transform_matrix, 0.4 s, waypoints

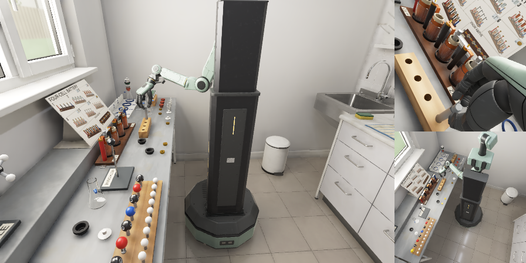R 189 548 145, 0 -1 -100, -53 85 -1, 23, tips 20 36 149, 31 78 150, 8 77 150, -13 48 80. Base. Camera -1231 273 627, 90 -6 -44, -6 -100 1
matrix: -0.850 -0.527 0.000 0.189 -0.527 0.850 -0.011 0.548 0.006 -0.009 -1.000 0.145; gripper: 0.023; thumb: 0.020 0.036 0.149; index: 0.031 0.078 0.150; middle: 0.008 0.077 0.150; ring: -0.013 0.048 0.080
base: 0.000 0.000 0.000

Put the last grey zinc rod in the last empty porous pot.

matrix: -0.850 -0.527 0.002 0.189 -0.527 0.850 -0.009 0.549 0.003 -0.008 -1.000 0.142; gripper: 0.009; thumb: 0.020 0.043 0.149; index: 0.031 0.071 0.150; middle: 0.008 0.070 0.150; ring: -0.013 0.049 0.079
base: 0.000 0.000 -0.001
